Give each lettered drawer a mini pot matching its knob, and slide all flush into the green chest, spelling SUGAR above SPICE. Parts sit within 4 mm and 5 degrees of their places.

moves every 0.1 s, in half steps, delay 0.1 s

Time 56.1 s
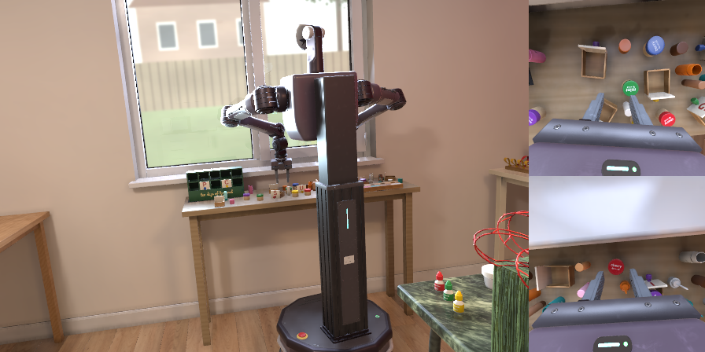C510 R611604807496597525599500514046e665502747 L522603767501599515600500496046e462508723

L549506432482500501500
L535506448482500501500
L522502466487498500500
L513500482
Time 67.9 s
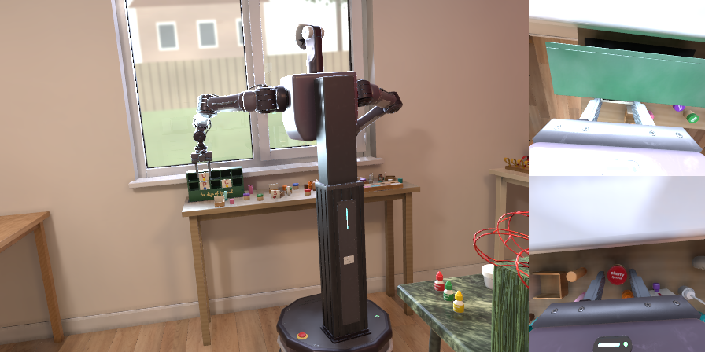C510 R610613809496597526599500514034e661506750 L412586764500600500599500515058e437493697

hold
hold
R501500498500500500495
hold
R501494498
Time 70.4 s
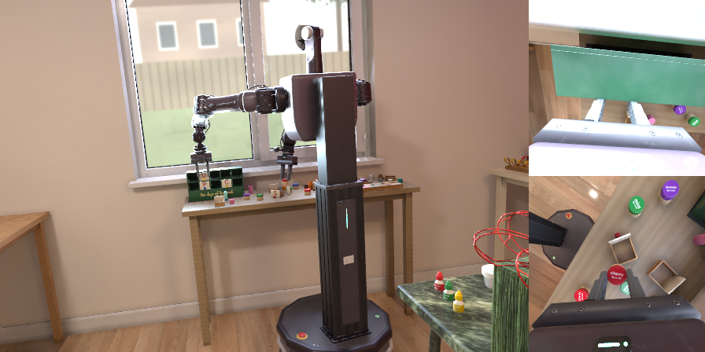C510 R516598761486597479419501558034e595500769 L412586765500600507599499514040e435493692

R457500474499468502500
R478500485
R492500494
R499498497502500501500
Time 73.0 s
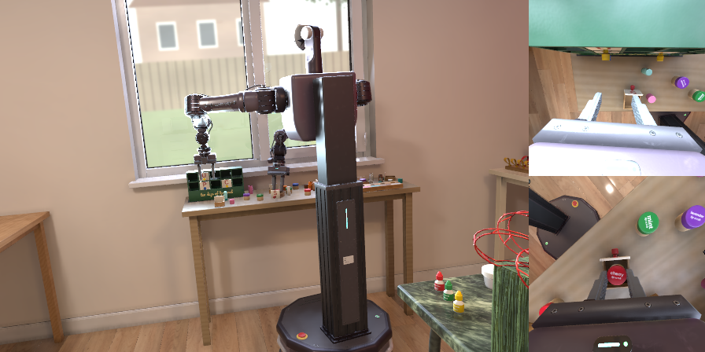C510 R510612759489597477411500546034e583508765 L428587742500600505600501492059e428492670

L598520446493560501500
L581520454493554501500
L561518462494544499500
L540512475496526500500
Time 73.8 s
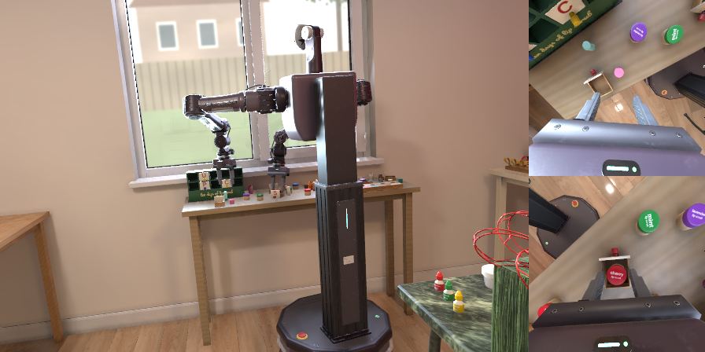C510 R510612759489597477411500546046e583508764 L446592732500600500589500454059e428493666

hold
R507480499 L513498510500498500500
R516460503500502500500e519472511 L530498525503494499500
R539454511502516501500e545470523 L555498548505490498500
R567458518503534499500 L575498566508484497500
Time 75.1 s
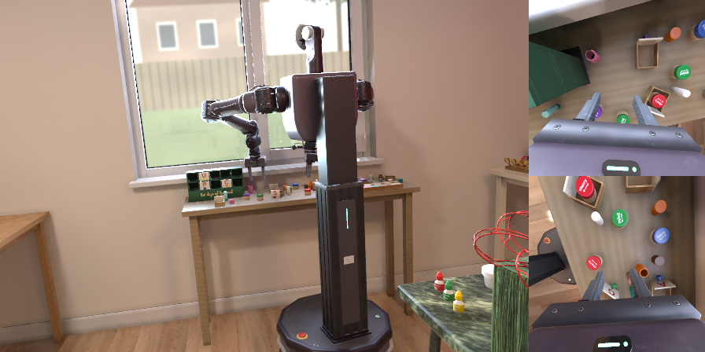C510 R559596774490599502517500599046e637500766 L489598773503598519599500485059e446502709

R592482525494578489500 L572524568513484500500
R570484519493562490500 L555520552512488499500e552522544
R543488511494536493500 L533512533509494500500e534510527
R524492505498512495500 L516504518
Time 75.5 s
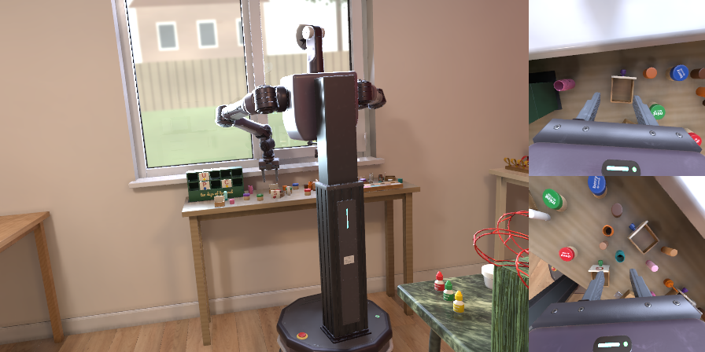C510 R578593779498600501565501576046e647499762 L504603788501596527600500495059e457507719

L505500504503500499500
R501498498 L501498498
R499498497 L499498497
hold
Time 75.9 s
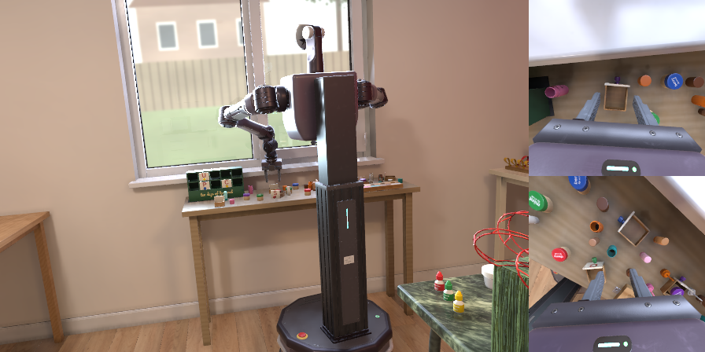C510 R580592780500600500567500574046e647498761 L505604789501596529600500496059e457507719

hold
hold
R497498497
R495498496 L497498497
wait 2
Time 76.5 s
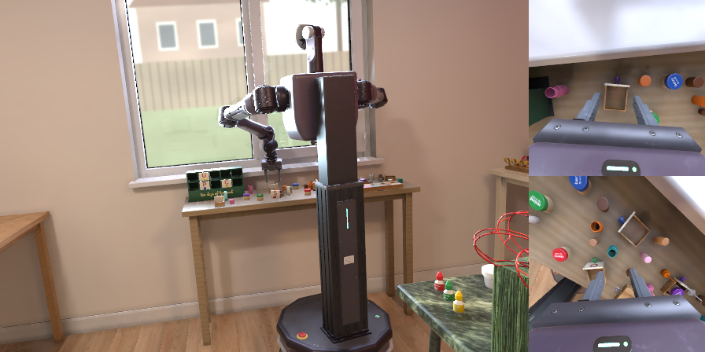C510 R580592780500600500567500574046e647498762 L505604789501596529600500496059e457507719

hold
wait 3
L498520504
L499540511
L501544512
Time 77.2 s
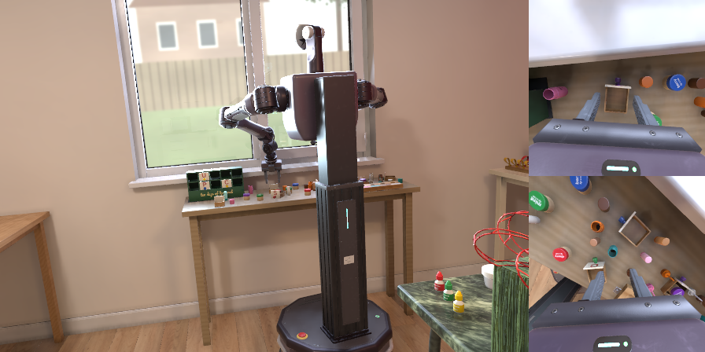C510 R580592780500600500567500574046e647498762 L505608791501596529600500496059e459510720

L501536512
L502528505
R499498497 L499518502500500500487
L498508499
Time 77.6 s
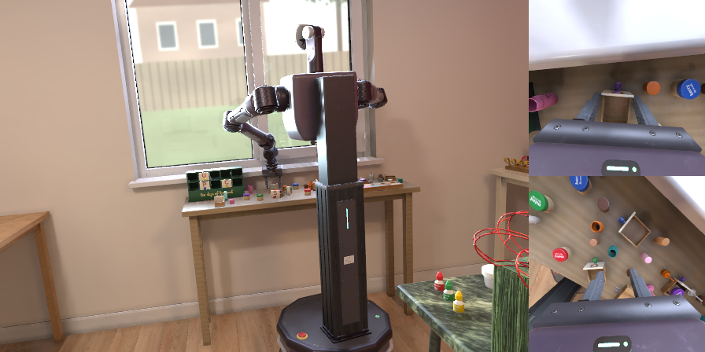C510 R580592780500600500567500574046e647498762 L505616793501596528600500496059e462513721

hold
hold
hold
hold
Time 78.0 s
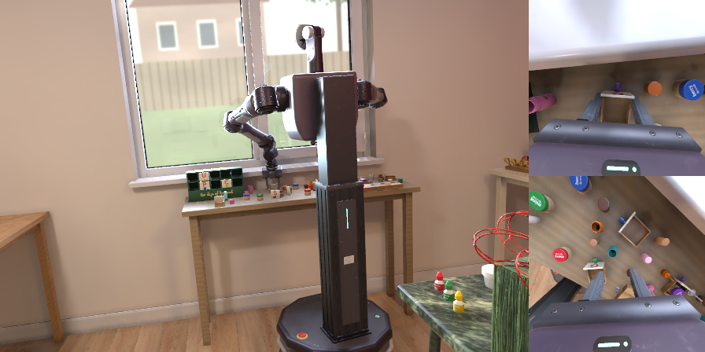C510 R580592780500600500567500574046e647498762 L505616793501596528600500496051e463514721

L499496497500500500492
R499498497 L499482497
L501468498e497482505
L500460496e494476504
L501456494
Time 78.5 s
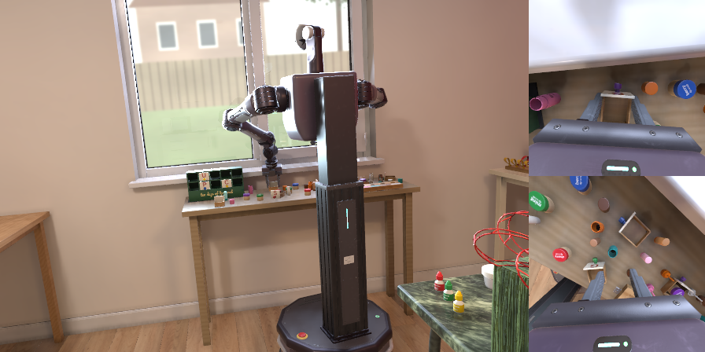C510 R580592780500600500567500574046e647498762 L505610793501596528600500496051e461510721

L500456491
L501458489
L501464483
L499472478
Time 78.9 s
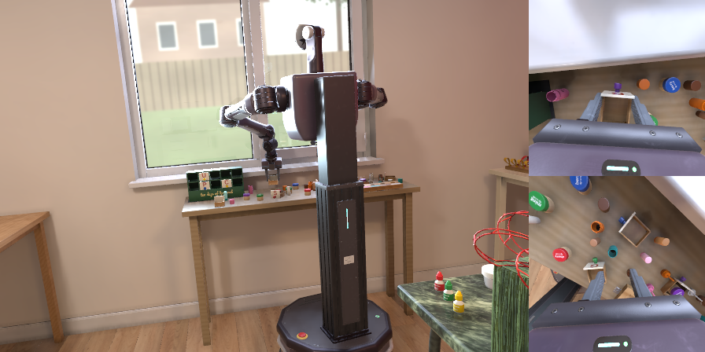C510 R580592780500600500567500574046e647498762 L505600790501596528600500496051e458506720

L488480474500498500500
L469486466500494500500
L445494448500486500500e455492459
L425504434500478500500e445494444
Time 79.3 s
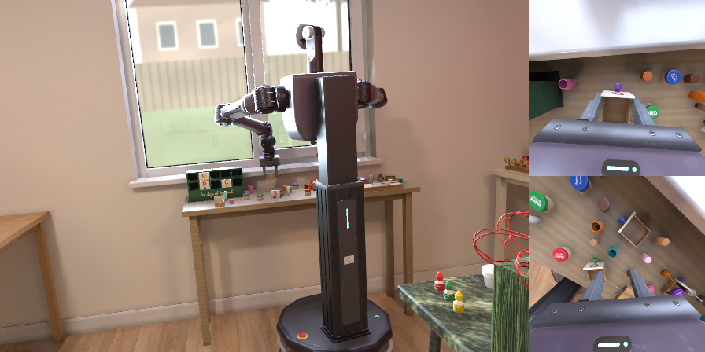C510 R580592780500600500567500574046e647498762 L499598783499596528600500501051e450504713

L424510436500478500500e448498441
L436512448500484500500e460500448
L456510466500490500500e478500468
L474510486
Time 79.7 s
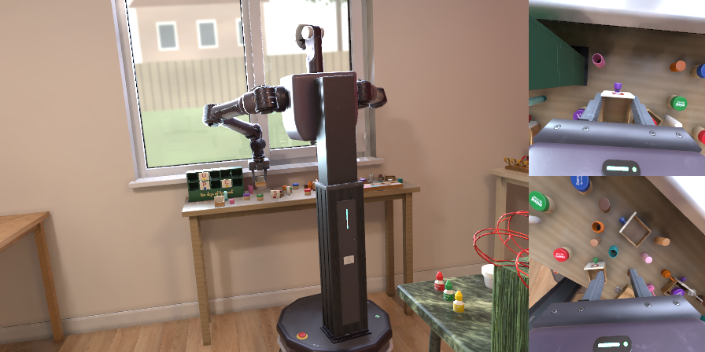C510 R580592780500600500567500574046e647498762 L484601771496596528599500514051e441504702

L489526495
L499544497
L501548498
L501544498
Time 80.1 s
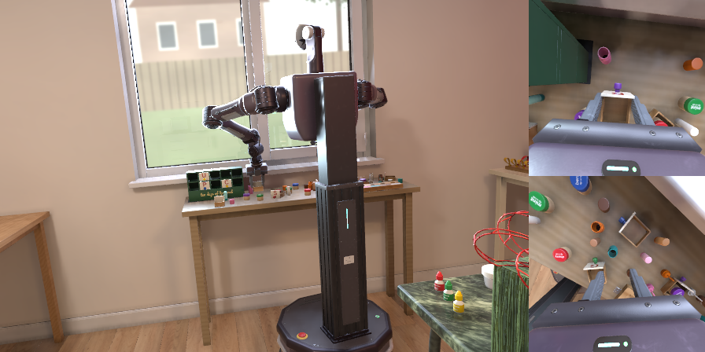C510 R580592780500600500567500574046e647498762 L483609771496596528599500514051e441508702

L501534498
L501524498
L501514498
L499508497500500500510
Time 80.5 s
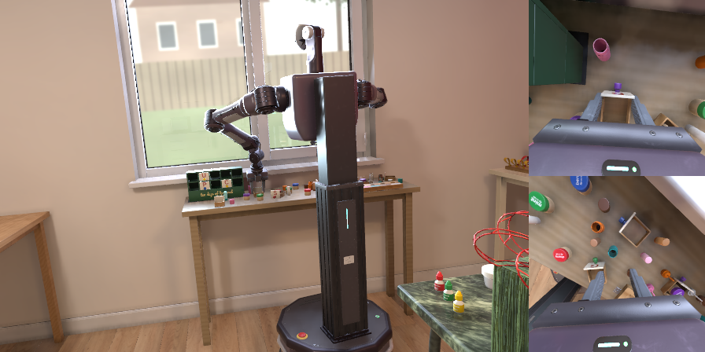C510 R580592780500600500567500574046e647498762 L483615771496596528599500514051e443511702

L498502499500500500508
hold
L501498498
L501494498
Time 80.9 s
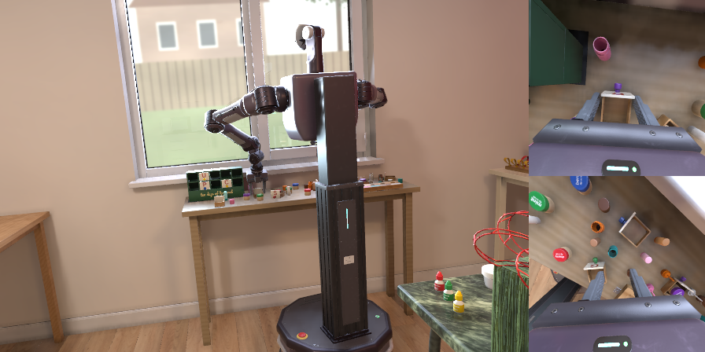C510 R580592780500600500567500574046e647498762 L483616771496596528599500514061e443511702

L501480498
L501464498e495480502
L501458498
L501460498
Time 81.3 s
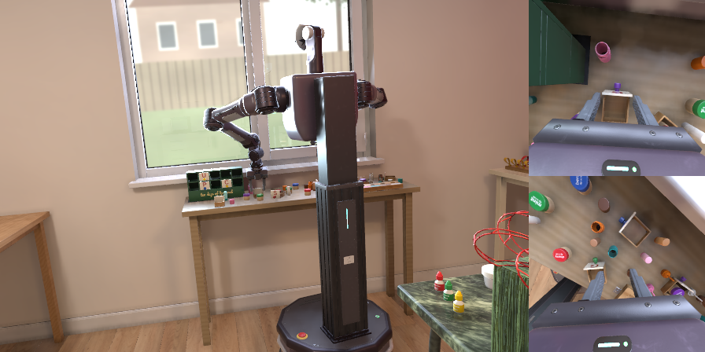C510 R580592780500600500567500574046e647499762 L483609771496596528599500514059e441508702

L501476498
L499492497
hold
hold
L510488489500502500500
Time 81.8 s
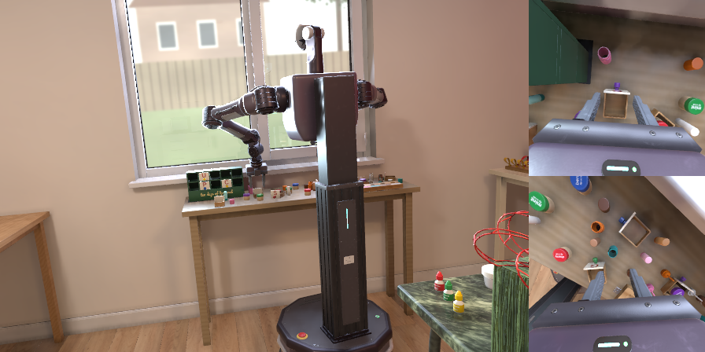C510 R580592780500600500567500574046e647499762 L483606771496596528599500514059e441506701

L523476480498508499500
L541480464491524500500
L557492447485542500500
L567498441479556502500e519488531
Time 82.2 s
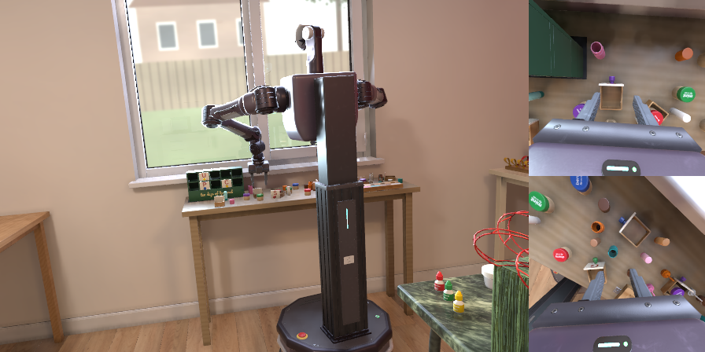C510 R580592780500600500567500574046e647499762 L490603765500597524600500501059e441505702

L567502441476560504500
L556504451477552507500
L540504461479540508500
L525502474484524506500
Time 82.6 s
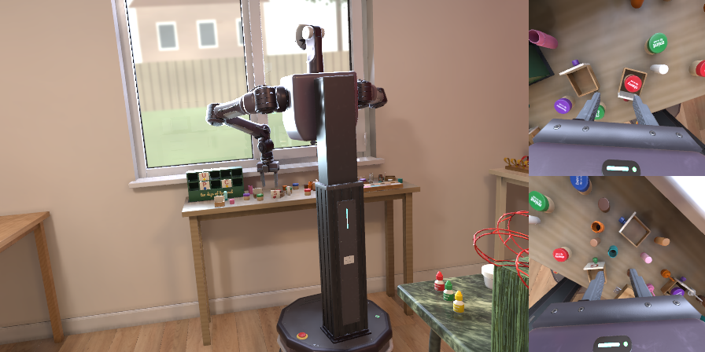C510 R580592780500600500567500574046e647498762 L503604754502600506592500460059e448503711

L514500484491508505500
L506498492
hold
hold
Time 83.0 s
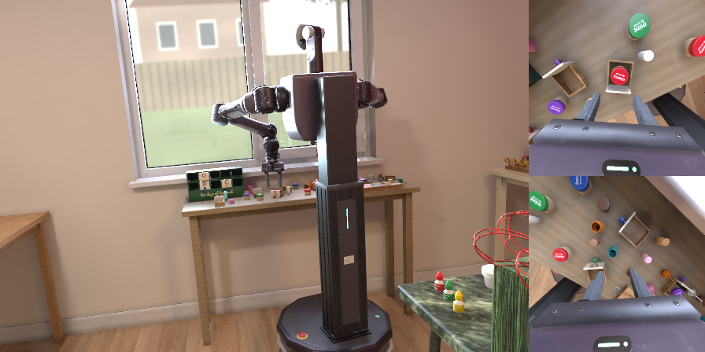C510 R580592780500600500567500574046e647498762 L506604751500600500589500454059e450504714

hold
L501500498
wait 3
L502520496
L503538497
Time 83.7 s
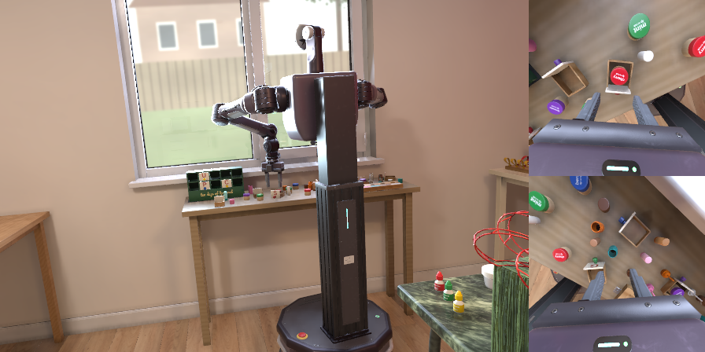C510 R580592780500600500567500574046e647498762 L506604751500600500589500454059e451505714

L501540498
L499532497
L501522498
L501512498500500500486
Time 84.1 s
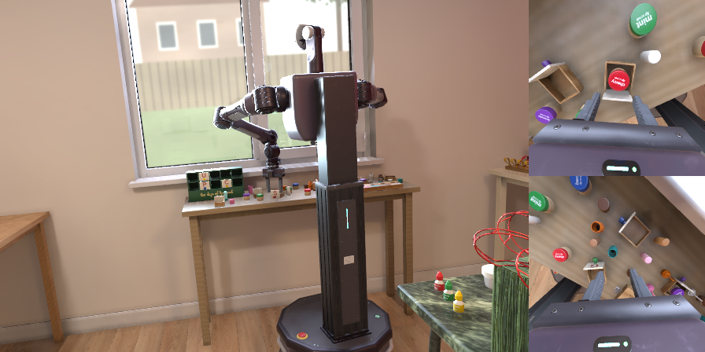C510 R580592780500600500567500574046e647498762 L506613751500600500589500454059e452509714

L501504498
hold
hold
hold
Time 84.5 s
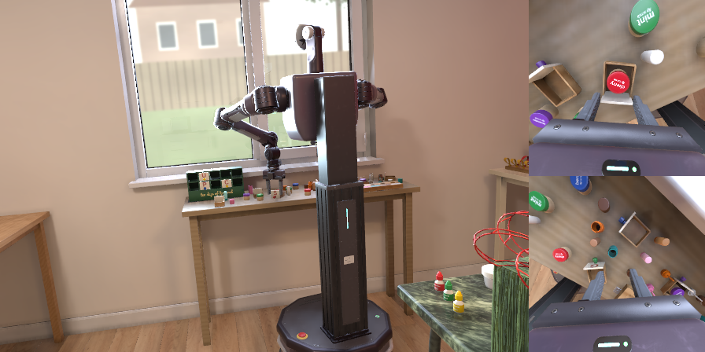C510 R580592780500600500567500574046e647498762 L506614751500600500589500454058e453509715

hold
L499494497
L499476497500500500492
L498454499e491472500
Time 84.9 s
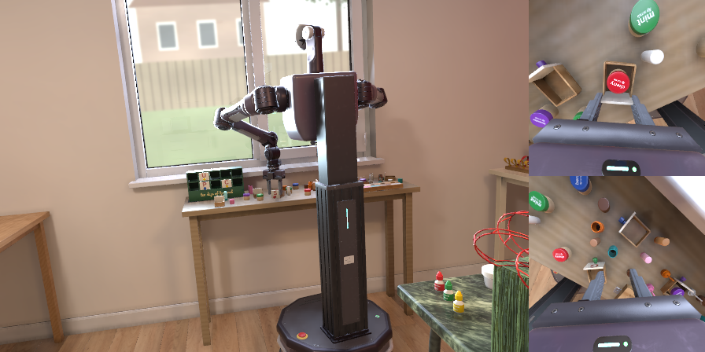C510 R580592780500600500567500574046e647498762 L506613751500600500589500454051e452508714

L486434498e480462491
L468426494500498500500e469460477
L441444490500492500500e459464461
L415470489500486500500e455476449
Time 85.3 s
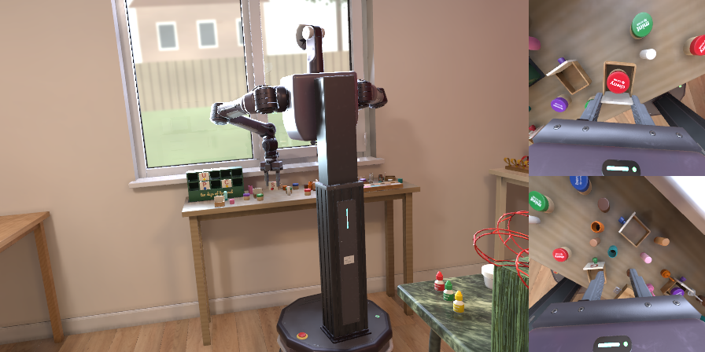C510 R580592780500600500567500574046e647499762 L501599751500600501590500455051e445500709

L398482488498482499500e452482436
L391484487500480500500e455482431
L391484487500480500500
L391484487500480500500
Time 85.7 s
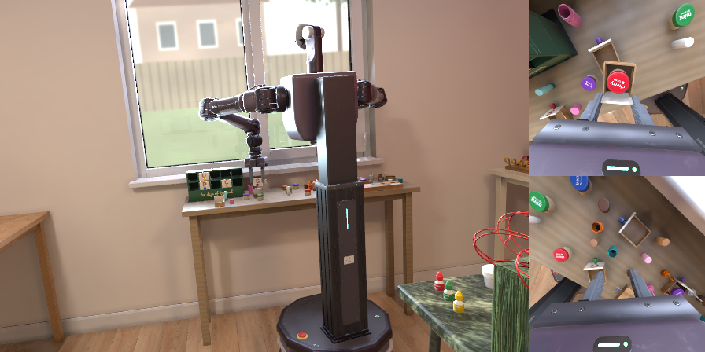C510 R580592780500600500567500574046e647498762 L478595748500600500595500469051e435496693

L390484489500480500500
L390484489499480502500
L391484487499480502500
L391484487502480501500e488490464
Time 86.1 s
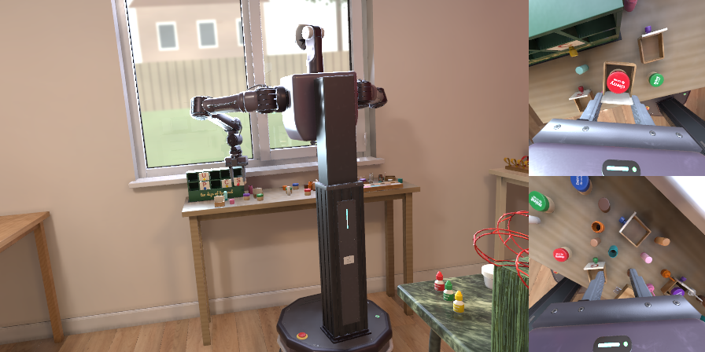C510 R580592780500600500567500574046e647498762 L454592746500600500599500483051e430494681

L393482488502480501500e492488470
L393482488500480500500e495492482
L391482487499480502500e498496490
L393484488499480502500e500496500
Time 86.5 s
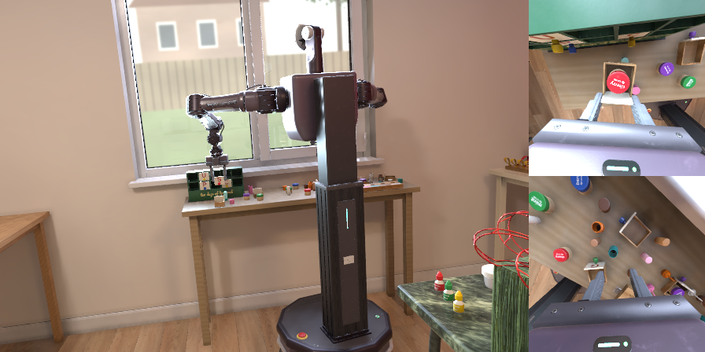C510 R580592780500600500567500574046e647498762 L429588744501600500600499499051e429492674

L393486488500480500500e502498510
L399486491502484501500e504500515
L420490502501490503500e505502533
L444494516e511502547
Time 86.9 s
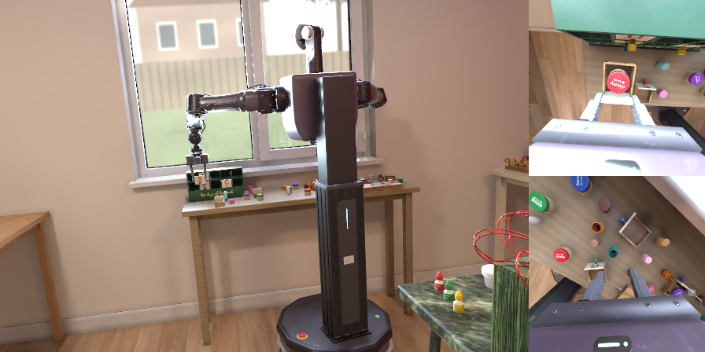C510 R579592780500600500567500574046e647498762 L406586742501600500599499513051e430492677

L470496521499498502500
L491496520
L502498510
hold
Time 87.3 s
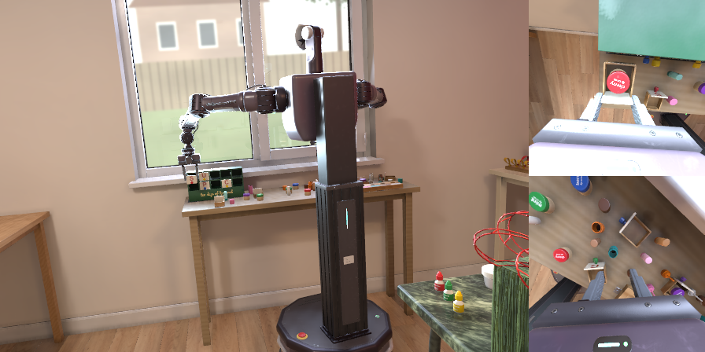C510 R580592780500600500567500574046e647498762 L399585746500600500599500514051e431492683

hold
hold
hold
hold
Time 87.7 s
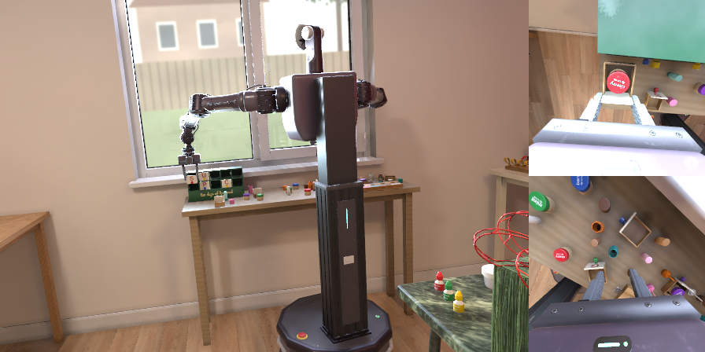C510 R579592780500600500567500574046e647498762 L399585746500600500599500514051e431492683

L504496500
L505496498
hold
hold
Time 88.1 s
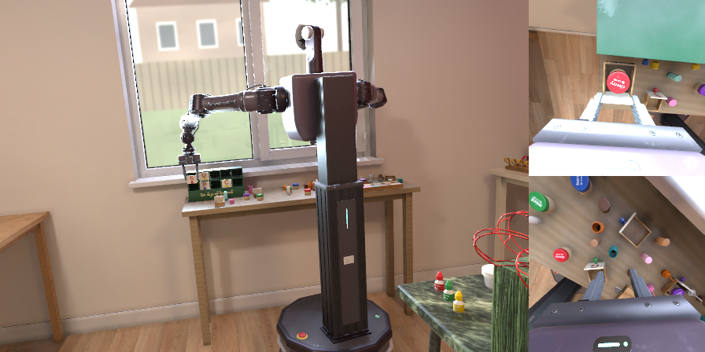C510 R579592780500600500567500574046e647498762 L400585746500600500599500514051e431492683

hold
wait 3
R486500498500502500500 L504498506
R465504495500504500500 L502498514502502501500
R433512493500506500500e434510529 L498500528
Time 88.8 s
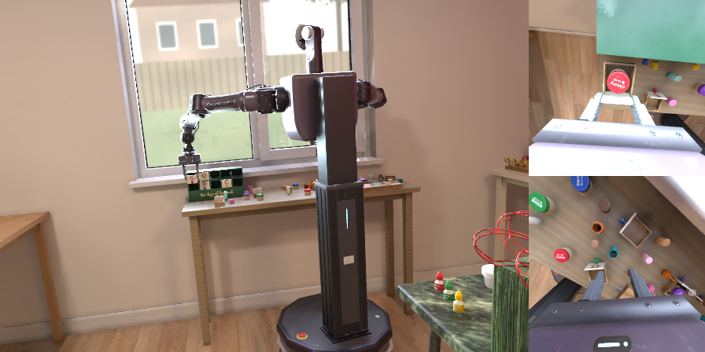C510 R577592779500600500568500574046e643499763 L400585747500600500599500514051e432492685

R405518491500510500500e404514535 L497500540
R388524490500512500500e391520531 L495500548
R383528490499510502500e383530521 L495500548
R382528489499510502500e383528510 L498498539
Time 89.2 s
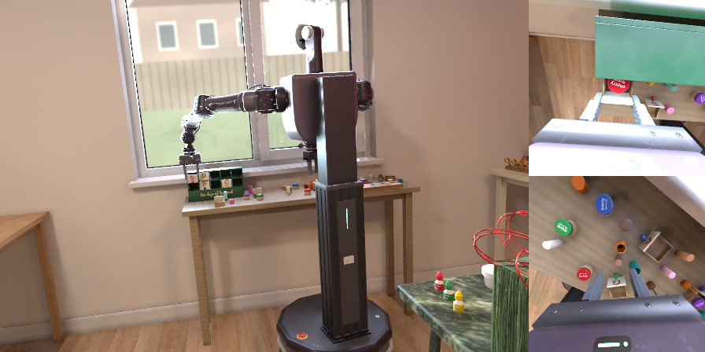C510 R555597778500600500573500569046e620504770 L398586757500600500599500513051e438494698

R387528487502512501500e379526499 L500498524500500500510
R404524489502510501500 L502498510500500500507
R427518491502506501500
R452512493501504503500
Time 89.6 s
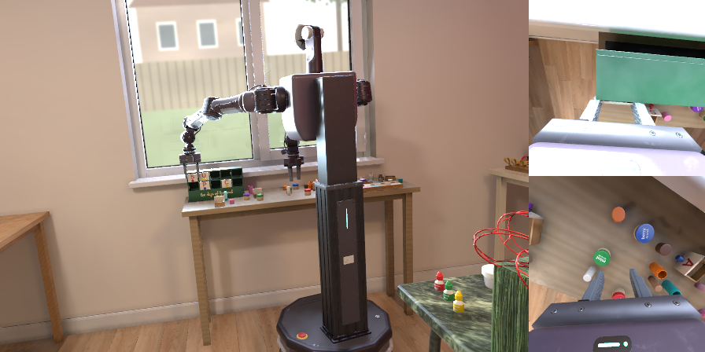C510 R531603776501600500578500563046e598509768 L397586762500600500599500513055e442496705

R475506497
R492500498
R500498500500500500500
hold
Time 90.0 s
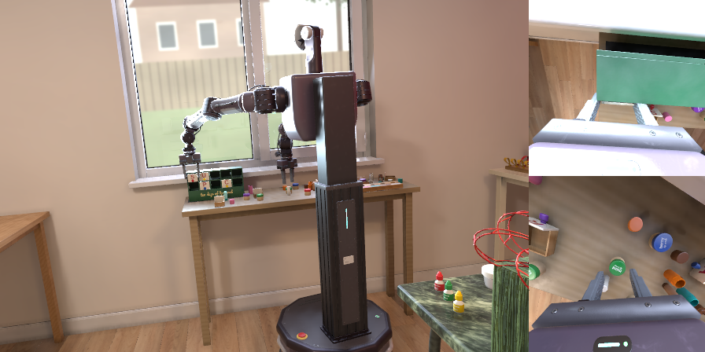C510 R526605775500600500579500562046e595510768 L397586762500600500599500513058e442496705

L508496493
L508498482506498501500
R503498497 L507496470513498501500
L505494474510498502500
